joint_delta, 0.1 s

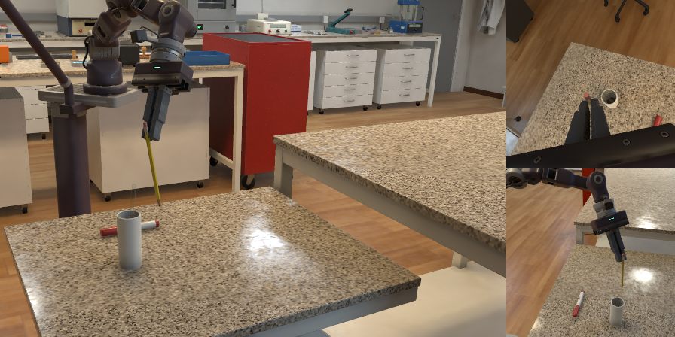R joints 52 63 33 48 -62 61 -94, 516 -534 269, 3 -54 -84, -98 14 -13, 6. Camera 998 -1531 552, -25 92 -30, 96 28 4

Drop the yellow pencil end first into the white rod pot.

R516488486535475481447495
